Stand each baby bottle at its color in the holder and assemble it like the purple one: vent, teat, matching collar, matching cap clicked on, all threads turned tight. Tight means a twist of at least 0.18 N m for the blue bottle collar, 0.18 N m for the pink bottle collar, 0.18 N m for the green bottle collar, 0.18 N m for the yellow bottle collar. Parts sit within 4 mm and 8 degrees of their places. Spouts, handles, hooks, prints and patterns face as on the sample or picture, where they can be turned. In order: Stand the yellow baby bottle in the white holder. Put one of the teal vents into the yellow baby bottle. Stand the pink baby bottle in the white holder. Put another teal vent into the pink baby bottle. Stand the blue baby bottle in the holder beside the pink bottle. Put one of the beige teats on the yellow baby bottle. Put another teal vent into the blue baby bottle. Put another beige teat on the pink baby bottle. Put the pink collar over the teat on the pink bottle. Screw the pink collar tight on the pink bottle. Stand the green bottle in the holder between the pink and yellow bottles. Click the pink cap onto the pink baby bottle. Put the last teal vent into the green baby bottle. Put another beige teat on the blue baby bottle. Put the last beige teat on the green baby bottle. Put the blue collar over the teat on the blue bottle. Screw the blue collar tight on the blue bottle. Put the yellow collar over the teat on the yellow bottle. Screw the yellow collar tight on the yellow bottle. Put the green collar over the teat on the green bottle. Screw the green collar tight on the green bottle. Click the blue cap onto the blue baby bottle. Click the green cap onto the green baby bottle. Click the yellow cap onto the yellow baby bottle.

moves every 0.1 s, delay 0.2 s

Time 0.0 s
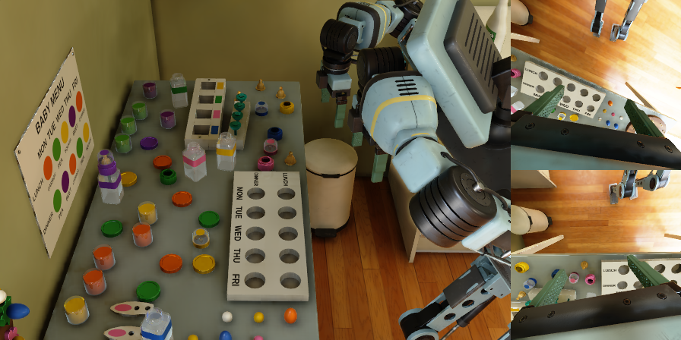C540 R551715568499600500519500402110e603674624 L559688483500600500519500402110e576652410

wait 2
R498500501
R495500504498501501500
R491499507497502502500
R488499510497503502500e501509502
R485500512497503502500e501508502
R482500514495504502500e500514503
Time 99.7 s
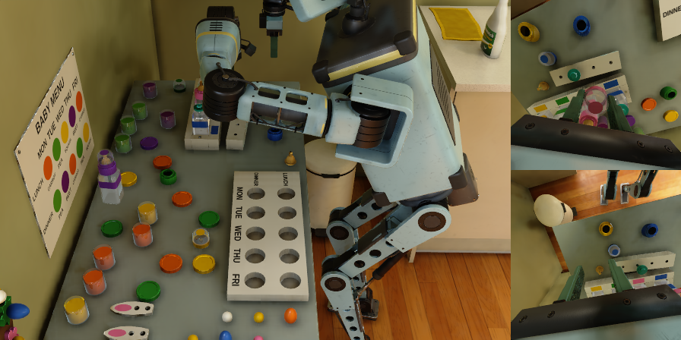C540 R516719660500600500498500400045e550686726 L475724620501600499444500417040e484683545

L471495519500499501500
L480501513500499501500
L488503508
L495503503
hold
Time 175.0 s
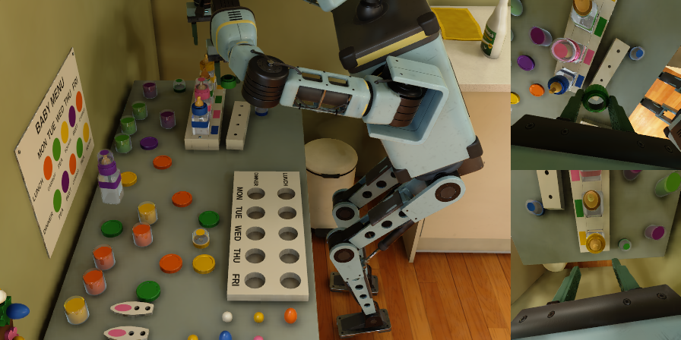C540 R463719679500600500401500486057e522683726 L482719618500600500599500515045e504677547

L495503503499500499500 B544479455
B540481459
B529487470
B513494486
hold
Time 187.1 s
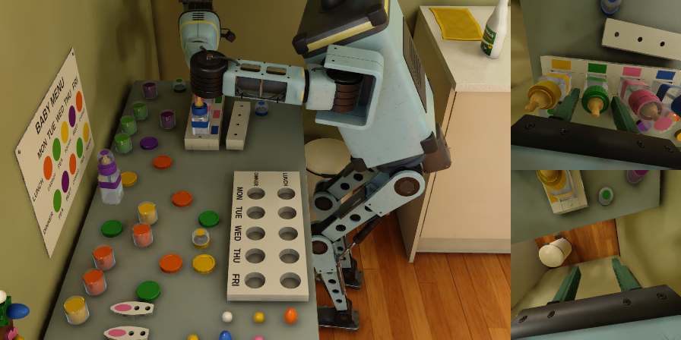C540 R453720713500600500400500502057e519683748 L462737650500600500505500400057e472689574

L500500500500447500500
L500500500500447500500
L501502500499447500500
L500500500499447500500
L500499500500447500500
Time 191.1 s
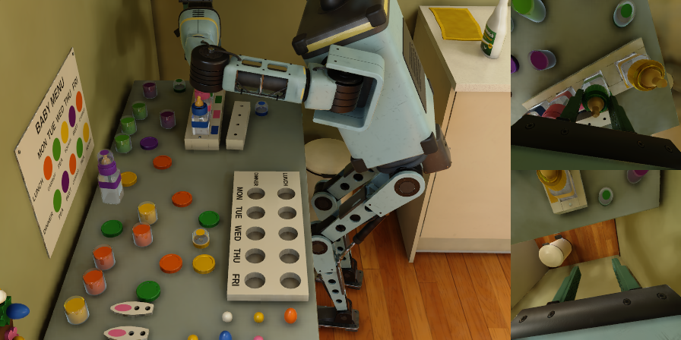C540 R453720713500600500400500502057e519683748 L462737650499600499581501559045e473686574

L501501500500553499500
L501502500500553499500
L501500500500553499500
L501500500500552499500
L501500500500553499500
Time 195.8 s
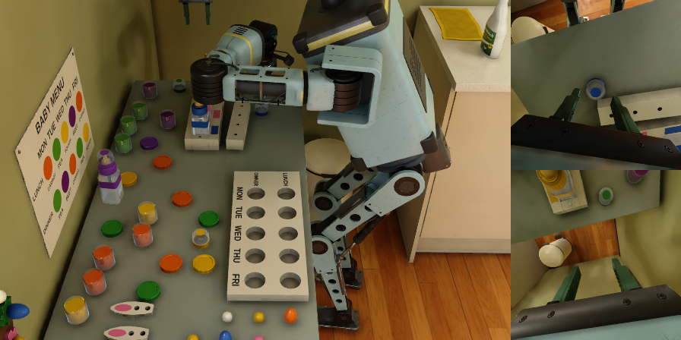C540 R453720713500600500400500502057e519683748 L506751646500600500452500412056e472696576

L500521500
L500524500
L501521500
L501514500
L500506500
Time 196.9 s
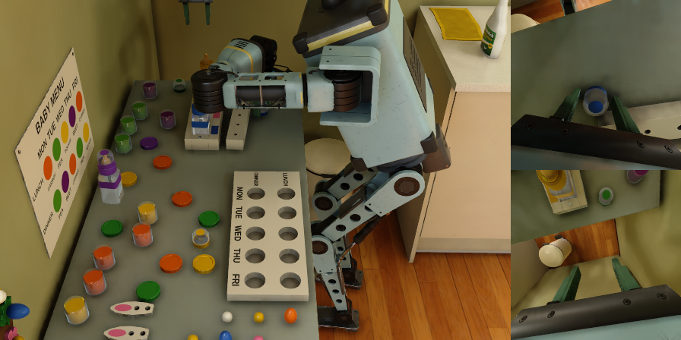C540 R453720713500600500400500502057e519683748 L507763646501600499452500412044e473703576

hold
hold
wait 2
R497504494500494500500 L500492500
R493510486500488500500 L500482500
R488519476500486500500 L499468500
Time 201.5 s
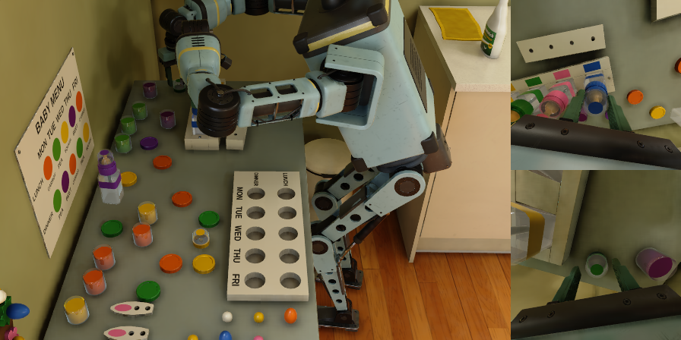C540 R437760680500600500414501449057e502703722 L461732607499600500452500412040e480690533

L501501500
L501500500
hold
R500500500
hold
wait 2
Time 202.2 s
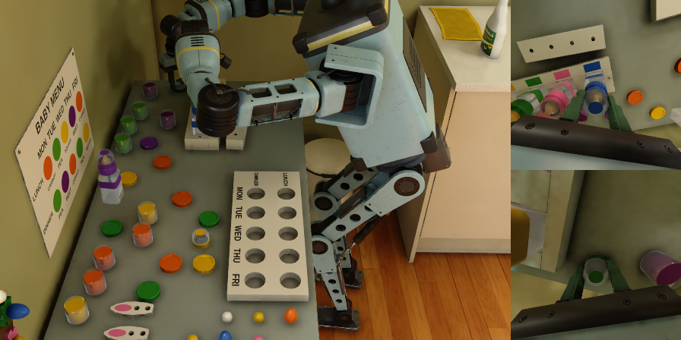C540 R437763680499600500414500449039e502703722 L461731608499600500453500412039e480690533

L500500500500500499517
hold
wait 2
R500496500 L500496500
R500489500 L500488500
R500478500 L500477499500499500500
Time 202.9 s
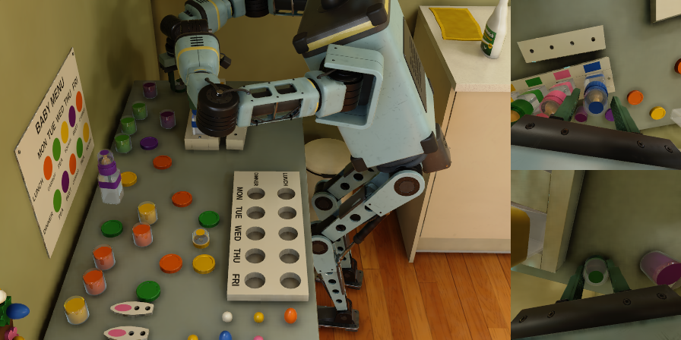C540 R437763680499600500414500449039e502703722 L461731608500600500453500412056e480690534

R500466499 L500468497500496500500e502480501
R503457496e500489500 L501469490500493500500e507474493
R508453490e500476500 L501479480500490500500e511480484
R514457482500500499500e500471499 L502494468500488500500e514495472
R518460476e500477497 L503506456500488500500e520507462
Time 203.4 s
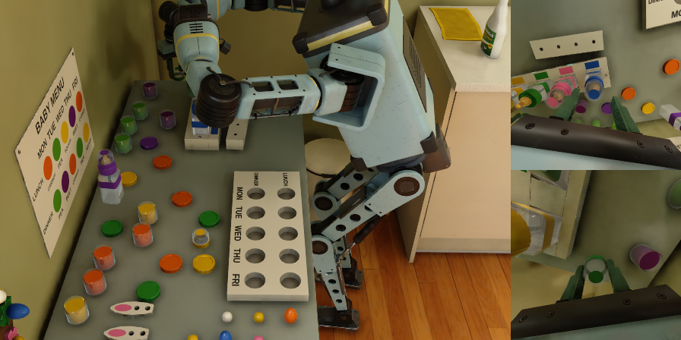C540 R438746679499600500414499449039e502694723 L462718605500600500459500409056e483680530

R522465471e500483495 L503513449500488499500e526512458
R524469469e500483494 L503516447500488499500e529512458
R526474467 L503517447499488500500
R527479466 L503516448499489500500
R525484468 L503516448500489500500
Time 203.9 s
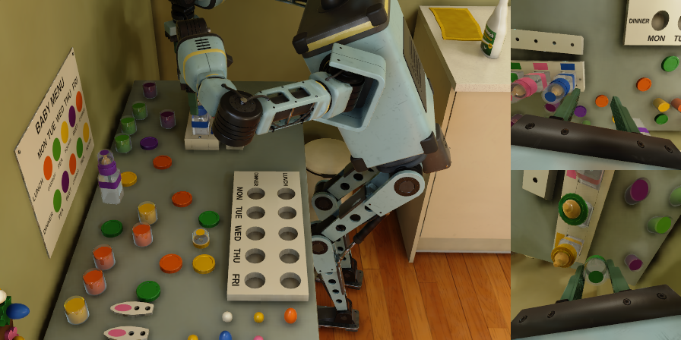C540 R449726665500600500414500449039e501684720 L463723579500600500481501402056e497686509

R521491472499500499500 L503517448500488500500
R516497479 L503517448499488500500
R510502487 L503516448499488500500
R506503493 L503516448500488500500
L503516448500488500500
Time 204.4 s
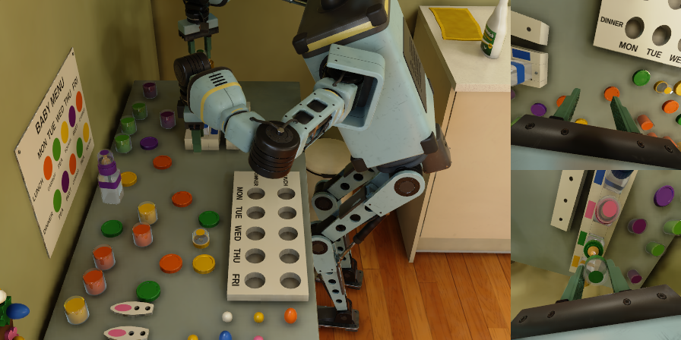C540 R461721651500600500414500449039e500682715 L465732551500600500503500400056e518693494

L503516448499488500500
L503516448499488499500
L503517448500488500500
L503517449500489500500
L503516454500489500500
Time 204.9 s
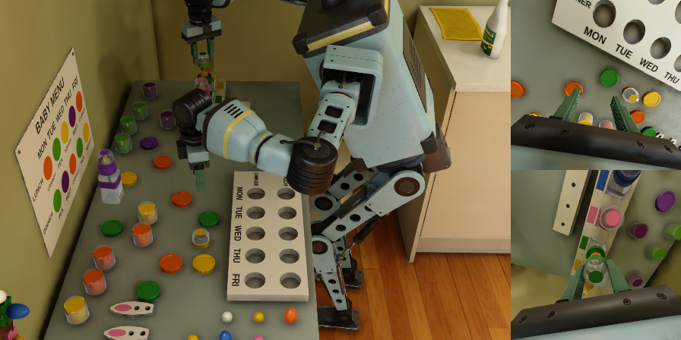C540 R462721650501600500414500449039e500682715 L467741523501600500526500403056e536695487

L503516462499488500500
L502515473499490500500
L501512483500493500500
L500507491
L500503497
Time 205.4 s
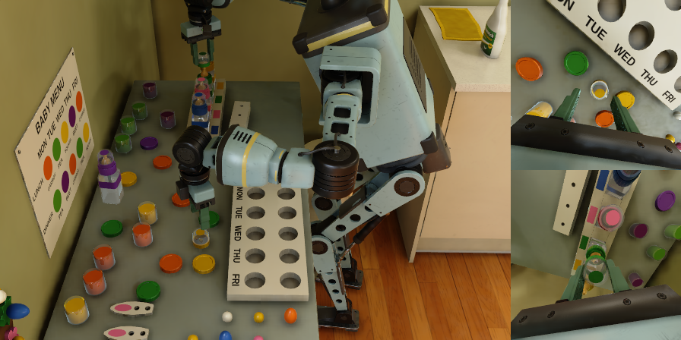C540 R462721650501600500414500449039e500682715 L468749502501600501544500410056e544695486

hold
hold
L500500500
hold
hold
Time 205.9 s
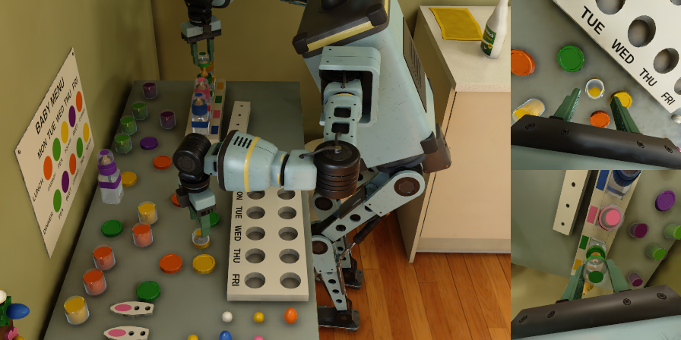C540 R462721650501600500414500449039e500682715 L468751501501600501546500411056e544695486

R500505499
R501510499
R501516500
R500518501e500506503
R500516500
R500511500
R500509500
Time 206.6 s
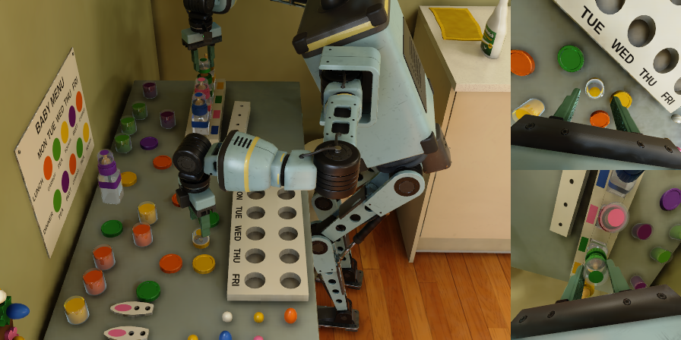C540 R462728649501600500414500449039e500685715 L468751501501600501546501411056e544695486

R500507500
R500508500
R501510500500500500500 L500501500
R501513500 L499508501499499500500
R500515500 L498515502
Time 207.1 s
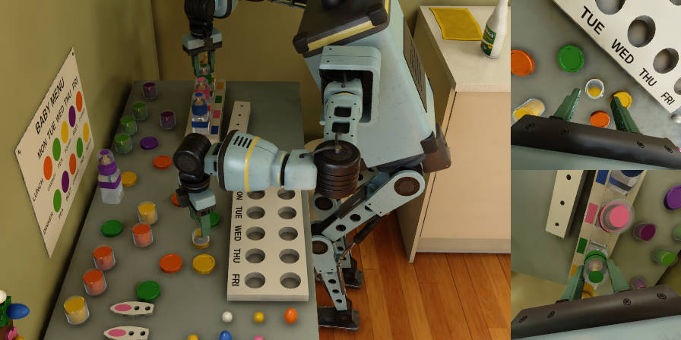C540 R462731649500600500414500449039e500687716 L468751501501600501546501411056e544695486

R500515500 L499521502500500501500
R500514500 L499524501
R500510500 L499521500e498504500
R500506500 L498514500499500500472e499504499
R500504500 L499507500
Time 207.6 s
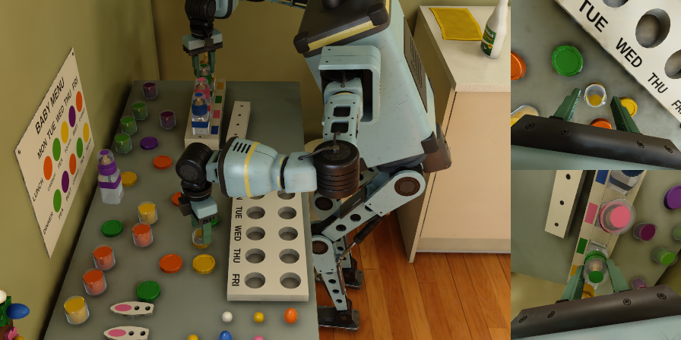C540 R462731649499600500414499449039e500687716 L468760501500600500546500411056e543696486

R500503500
R500502500
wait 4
R500500500500500500500
hold
hold
hold
R500500500500500500518
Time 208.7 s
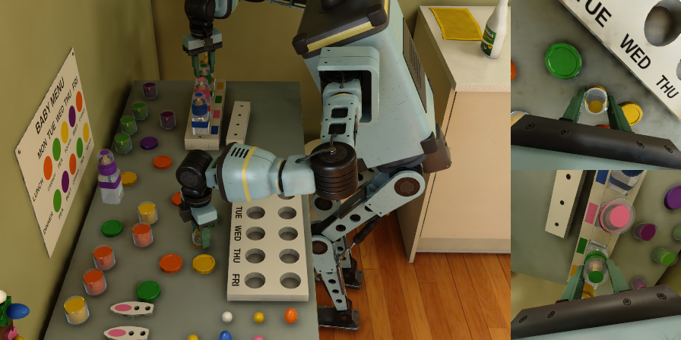C540 R462731649500600500414500449039e500687716 L468763501500600499546500411040e543696486

hold
hold
hold
R500497500 L500497500
R500490500 L500489500
R501480500 L499478500
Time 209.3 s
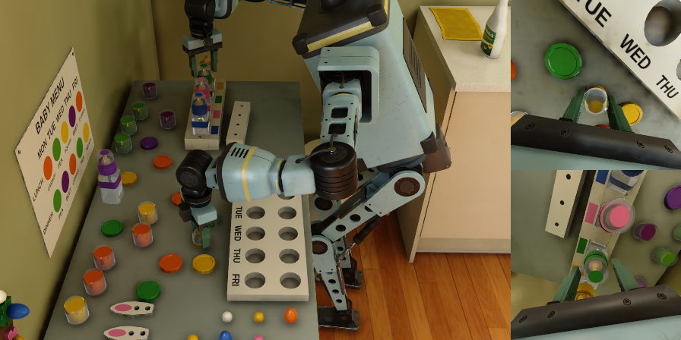C540 R462731649500600500414500449057e500687716 L468763501500600499546500411040e543696486

R502469501 L499464501
R506465507500500499512 L500457506
R512473517e509479516 L500461515e499500500
R519485527e516480530 L499470528
R527494537e520490541 L498478541
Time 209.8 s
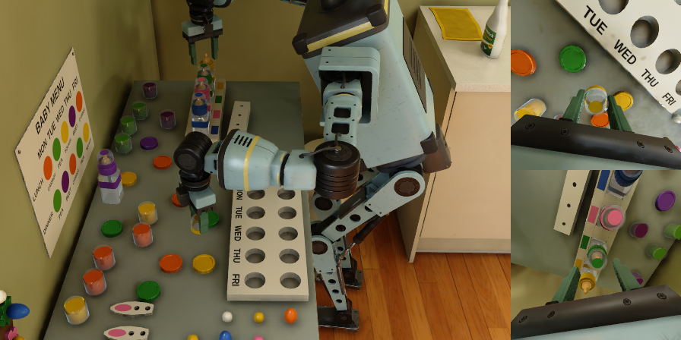C540 R464718651500600500414500449069e502679718 L468746503500600500546500411040e543695486

R532499543e524499547 L498484551
R534501545 L498487555
R534502545 L498488554501500500500
R534501545 L498488554
R533502545 L499488554
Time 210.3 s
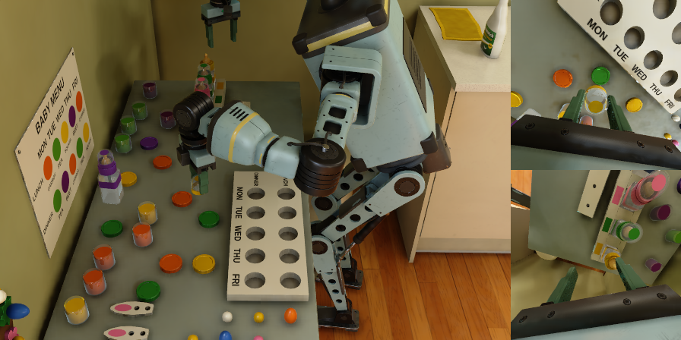C540 R479715673500600500414500449069e515677742 L467736528500600499546499411040e530695489

R533502545 L499488554
R533502545 L498488554e460494521
R533502544 L498487554e459491525
R531502541 L498487554e459491529
R526504535 L498488554e461491531
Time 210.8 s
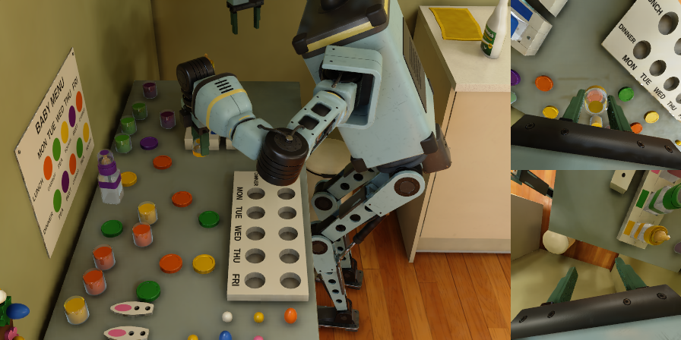C540 R497716697500600500414500449069e538682763 L466729557500600500546500411040e509692499

R520506526 L498488553
R513508517 L498488553
R507507510 L498489554
L498490554
L498493555e474488544
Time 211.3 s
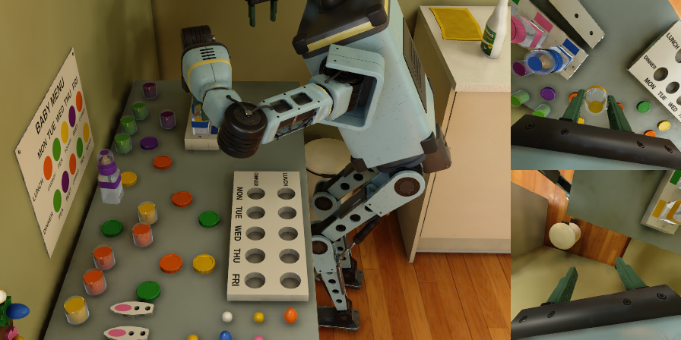C540 R508719712500600500414500449069e554687771 L465722586500600499546500411040e489688519

L498496555501500500500e479482544
R500500500 L499498555e482483546
L499499555e486488550
L498499555e487492552
L498499555e490496552
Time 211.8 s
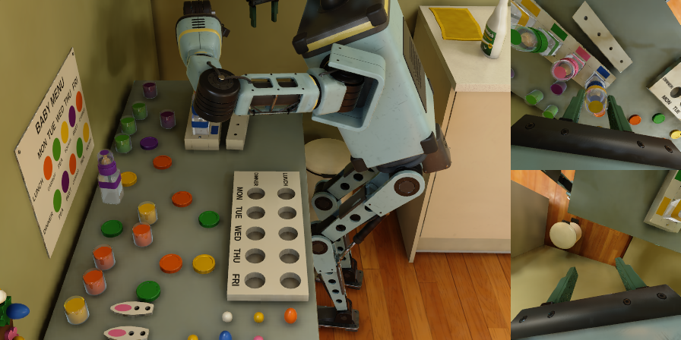C540 R509719713500600500414500449069e554686771 L464719616500600500546500411040e477680545

L498498556e494495553
L498499555
L498499554
L499500554
L499501551
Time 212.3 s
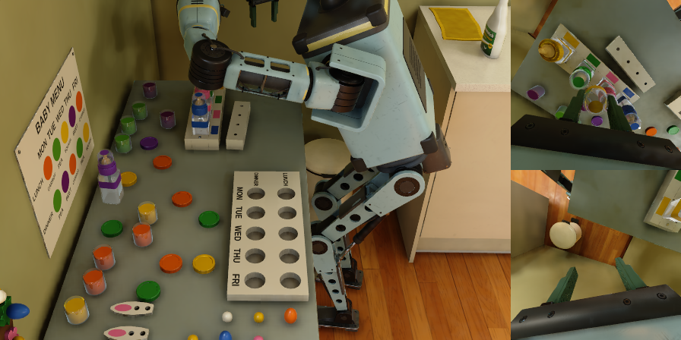C540 R509720713500600500414500449069e554687771 L463719646500600500546500411040e474678574

L498503543
L498506533
L499507521
L499506511
L499503504
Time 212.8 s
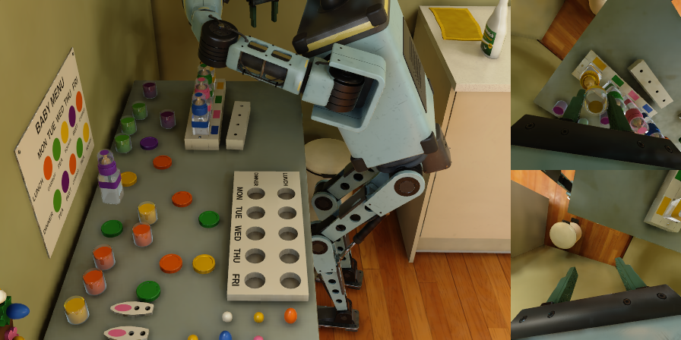C540 R509720713500600500414500449069e554687771 L463720670500600500546500411040e479678596

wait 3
L500500500
hold
hold
L500507500
L500515500
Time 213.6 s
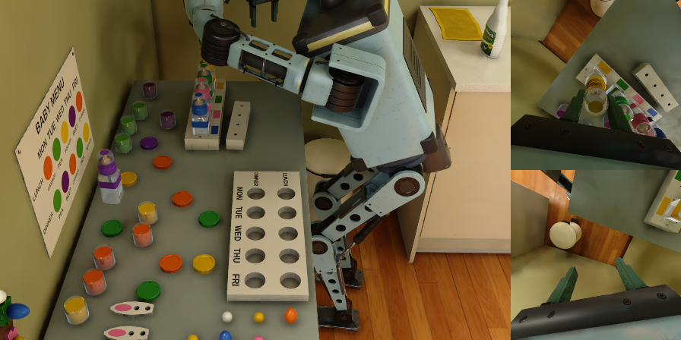C540 R509720713500600500414500449069e554687771 L462721671500600500546500411040e479679597

L500519500
L500519500
L500515500
L501511500
L501509500
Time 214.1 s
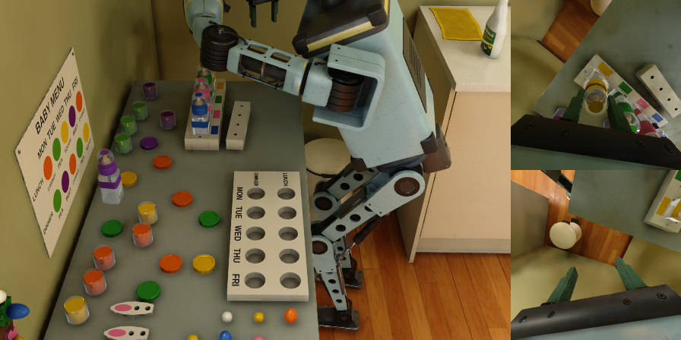C540 R509720713500600500414500449069e554687771 L462730671500600500546500411040e478684596

L500510500
L500513500
L500515500
L500515500
L500513500
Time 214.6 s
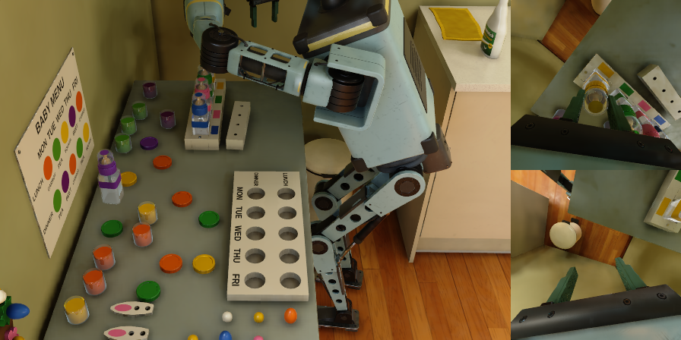C540 R509719713500600500414500449069e554686771 L462731672499600501546501411040e478684596

L500508500
L500504500
L500502500
L500501500
L500500500
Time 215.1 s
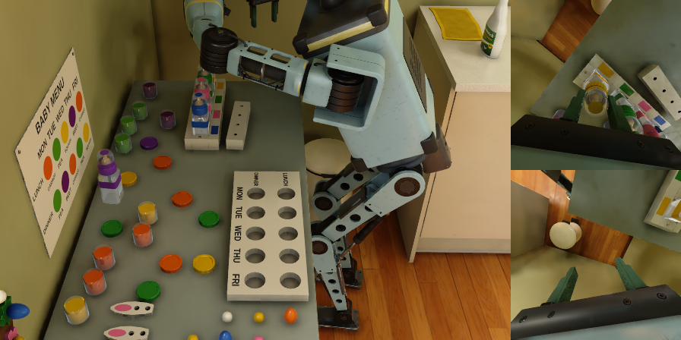C540 R509720713500600500414500449069e554687771 L462731672500600500546500411040e478684596

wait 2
L501500500500500500517
hold
L500500500
hold
L500496500
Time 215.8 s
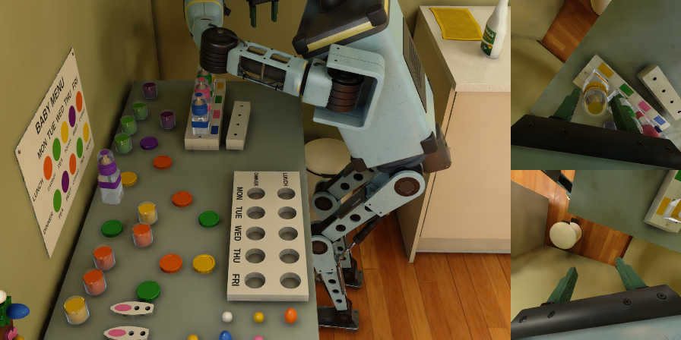C540 R509720713500600500414500449069e554687771 L462731672500600500546500411057e478684596

L500488500
L501476499
L503466498
L510466494500500500523
L521475488
L532485482e497486478
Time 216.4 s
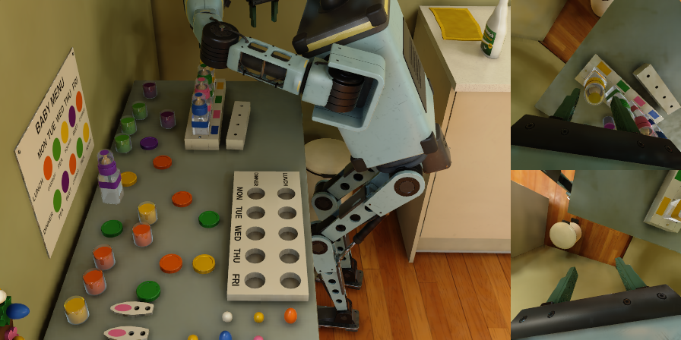C540 R509720713500600500414500449069e554687771 L464720671500600500546500411059e479677595

L541491477e496488475
L546496473e495494474
L547497473
L542500476
L536502480
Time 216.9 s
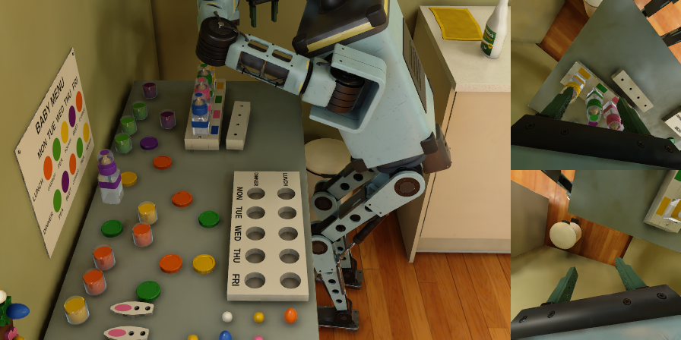C540 R509719713500600500414500449069e554686771 L484714660499600500546501411080e477672582

L527505485
L518506490
L509505495
L504503498
hold
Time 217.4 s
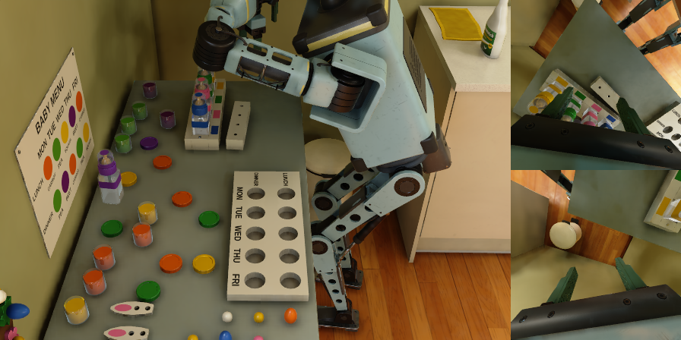C540 R509720713500600500414500449069e554687771 L499715651500600500546500411080e476672578

hold
hold
hold
hold
hold
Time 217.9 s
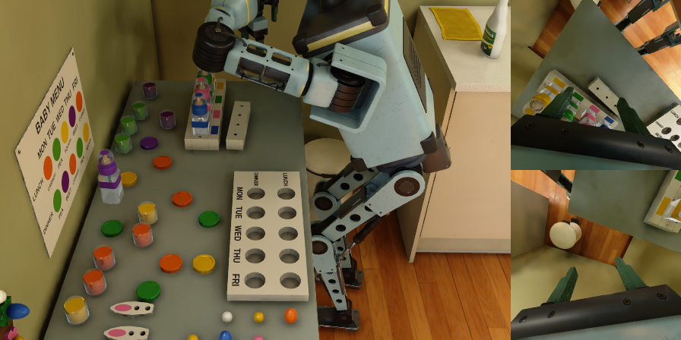C540 R509720713500600500414500449069e554686771 L499716651500600500546500411080e476673578

hold
hold
hold
hold
hold
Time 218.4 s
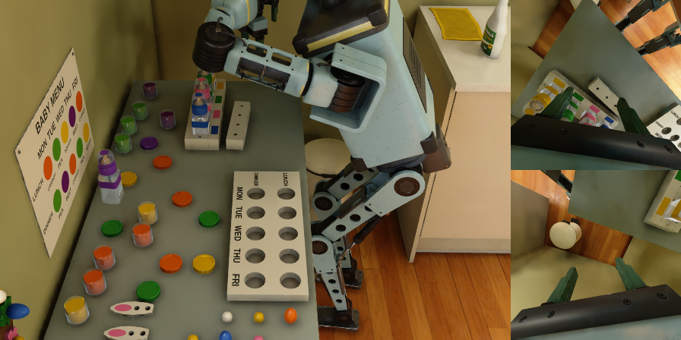C540 R509720713500600500414500449069e554686771 L499716651500600500546500411080e476673578

done
